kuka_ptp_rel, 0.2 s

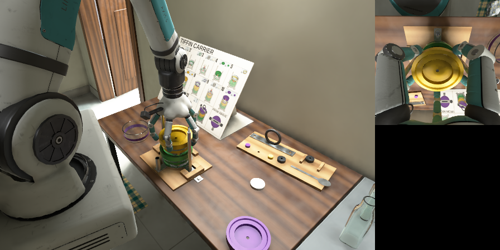R joints -38 28 125 0 27 -11, 389 262 870, 0 0 -100, 66 75 0, 108, tips 0 -62 145, 58 -20 146, 37 50 146, -38 50 146, -59 -19 146. Torso joints 708. Base. Camera 132 -368 1384, 35 74 -57, 89 -45 -3

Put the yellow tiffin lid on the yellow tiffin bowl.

PTP_REL {A1 0.03, A2 -1.27, A3 0.22, A4 0.01, A5 1.03, A6 -0.04}
GRIP(120.6)
SET_thumb({thumb_x 0.0, thumb_y -3.1, thumb_z -0.1})
SET_index({index_x 4.1, index_y -0.9, index_z -0.1})
SET_middle({middle_x 2.5, middle_y 3.6, middle_z 0.6})
SET_ring({ring_x -1.4, ring_y 3.6, ring_z 0.6})
SET_little({little_x -4.1, little_y -1.0, little_z 0.0})
